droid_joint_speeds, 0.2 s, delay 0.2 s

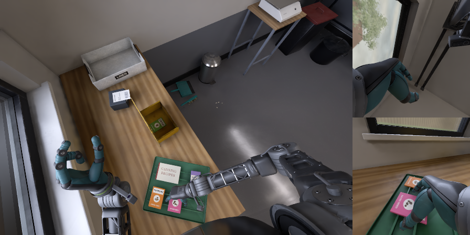R joints 15 38 -95 104 19 -20 37, 85 31 33, -43 27 -86, 54 84 0, 61, tips 15 -5 124, 15 99 126, 6 43 74, -10 40 66. L joints -31 5 -16 138 9 46 32, 346 147 595, 71 -46 54, 12 -67 -73, 25, tips 15 -19 124, 16 -75 126, 6 -44 74, -10 -40 66. Torso joints 758. Base. Head -22 68. Camera 213 -21 897, 35 -14 -93, -37 -93 0

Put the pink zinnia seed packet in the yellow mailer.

[0.00, -0.02, -0.01, -0.06, 0.01, 0.04, -0.01, 0.37, 0.000, 0.000, 0.000, 0.000, 0.000, 0.000, 0.000, 0.000, 0.000, 0.000, 0.000, 0.000, 0.00, 0.00, 0.00, 0.00, 0.00, 0.00, 0.00, 0.75, 0.000, 0.000, 0.000, 0.000, 0.000, 0.000, 0.000, 0.000, 0.000, 0.000, 0.000, 0.000, 0.000, 0.000, 0.000, 0.00, 0.00, 0.00]
